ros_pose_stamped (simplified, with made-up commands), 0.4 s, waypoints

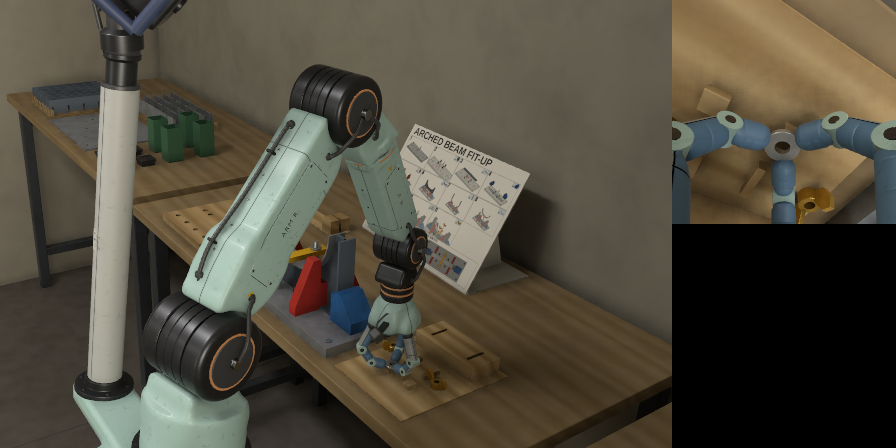R 409 116 875, 0 0 -100, 0 100 0, 21, tips 0 -20 132, 16 8 132, -16 9 132. Base. Camera -413 -840 1706, 53 75 -40, 82 -57 4
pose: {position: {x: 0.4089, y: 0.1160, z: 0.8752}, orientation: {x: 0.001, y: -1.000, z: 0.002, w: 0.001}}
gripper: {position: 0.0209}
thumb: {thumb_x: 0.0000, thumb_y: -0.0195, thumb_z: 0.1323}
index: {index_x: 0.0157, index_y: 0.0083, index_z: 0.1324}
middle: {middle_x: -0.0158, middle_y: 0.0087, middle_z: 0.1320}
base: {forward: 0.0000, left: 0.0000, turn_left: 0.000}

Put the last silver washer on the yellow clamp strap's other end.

pose: {position: {x: 0.4093, y: 0.1162, z: 0.8966}, orientation: {x: 0.001, y: -1.000, z: 0.001, w: 0.001}}
gripper: {position: 0.0044}
thumb: {thumb_x: 0.0000, thumb_y: -0.0177, thumb_z: 0.1304}
index: {index_x: 0.0110, index_y: 0.0074, index_z: 0.1306}
middle: {middle_x: -0.0123, middle_y: 0.0065, middle_z: 0.1308}
base: {forward: 0.0000, left: 0.0001, turn_left: 0.000}
